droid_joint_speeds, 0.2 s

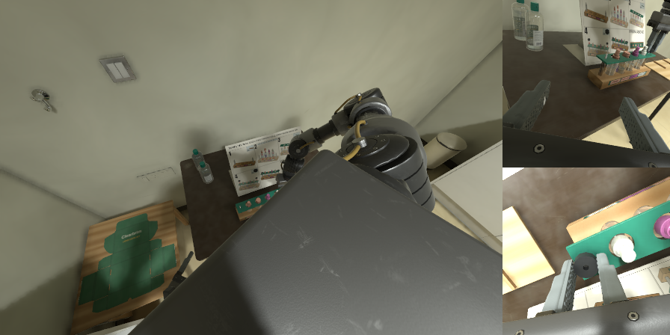R joints 43 71 -96 109 -44 -28 152, 272 -457 110, -1 0 -100, 57 82 0, 26. L joints 7 36 -82 100 18 7 -161, 295 24 148, 47 -86 -22, -88 -48 0, 83. Torso joints 929. Base. Head -44 54. Camera 102 -51 865, 42 -41 -81, -70 -72 0

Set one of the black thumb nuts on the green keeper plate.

[-0.02, 0.03, -0.01, 0.02, 0.08, -0.02, 0.16, 0.85, 0.00, 0.00, 0.00, 0.00, 0.00, 0.00, 0.00, 0.25, 0.000, 0.000, 0.000, 0.00, 0.00, 0.00]
